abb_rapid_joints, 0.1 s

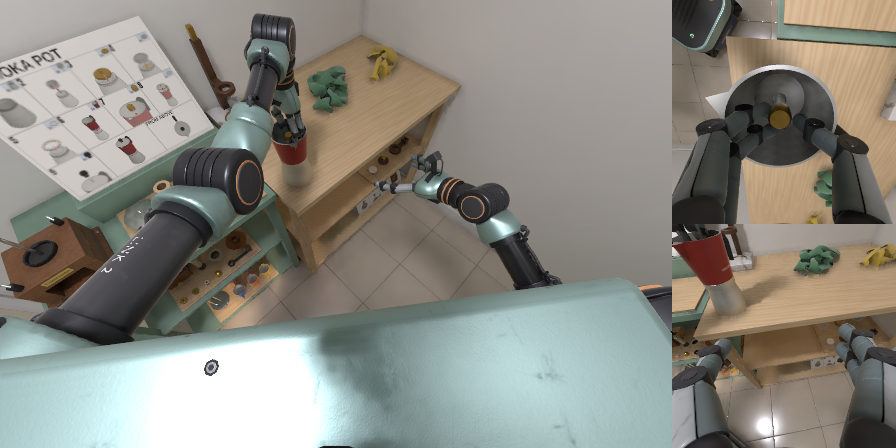R joints -13 33 123 48 -43 74, 523 -231 916, 78 44 -45, 49 -87 -1, 118, tips 0 -68 145, 12 67 146, -12 67 146. L joints 66 -19 36 -11 -103 -128, 666 52 951, 2 5 -100, 80 60 4, 18, tips 0 18 144, 12 -22 147, -12 -12 145. Torso joints 687. Base. Camera 118 -10 1429, 46 -6 -88, -13 -99 0
T_ROB_R: MoveAbsJ [-13.3,33.1,123.2,48.3,-43.0,73.9], vmax, fine, tool0;
T_ROB_R: g_MoveTo 118.0;
T_ROB_R: Set_thumb [0.0,-68.0,145.2];
T_ROB_R: Set_index [11.5,67.3,146.5];
T_ROB_R: Set_middle [-11.5,66.9,146.2];
T_ROB_L: MoveAbsJ [66.2,-19.3,36.2,-10.9,-103.3,-128.0], vmax, fine, tool0;
T_ROB_L: g_MoveTo 17.9;
T_ROB_L: Set_thumb [0.0,18.0,144.5];
T_ROB_L: Set_index [11.5,-22.2,146.6];
T_ROB_L: Set_middle [-11.5,-11.7,144.8];
Set_torso [687.2];
Set_base [0.0,0.0,0.0];

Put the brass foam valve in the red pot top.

T_ROB_R: MoveAbsJ [-13.3,33.0,123.2,48.3,-43.1,73.9], vmax, fine, tool0;
T_ROB_R: g_MoveTo 118.1;
T_ROB_R: Set_thumb [0.0,-68.7,145.0];
T_ROB_R: Set_index [11.5,67.2,146.5];
T_ROB_L: MoveAbsJ [66.1,-19.0,36.7,-10.4,-103.5,-128.4], vmax, fine, tool0;
T_ROB_L: g_MoveTo 17.8;
T_ROB_L: Set_thumb [0.0,18.4,144.5];
T_ROB_L: Set_index [11.5,-21.8,146.4];
T_ROB_L: Set_middle [-11.5,-11.4,144.5];
Set_base [0.0,0.1,0.0];
